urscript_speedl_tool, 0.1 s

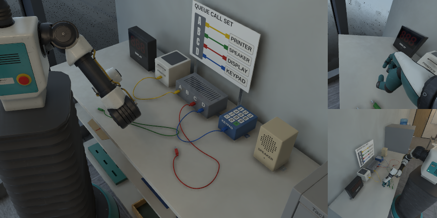R -292 1037 1386, -34 91 23, 14 -20 97, 13, tips 17 27 106, 17 67 107, 6 44 74, -10 41 66, -21 39 59. Base. Camera 1119, 0 65 76, 100 0 0

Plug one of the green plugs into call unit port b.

speedl(in_tool([0.000, 0.000, 0.000, 0.00, 0.00, 0.00]), a=5)
rq_move(220)
set_thumb([0.000, 0.000, 0.000])
set_index([0.000, 0.000, 0.000])
set_middle([0.000, 0.000, 0.000])
set_ring([0.000, 0.000, 0.000])
set_little([0.000, 0.000, 0.000])
set_base([0.003, 0.073, -0.34])
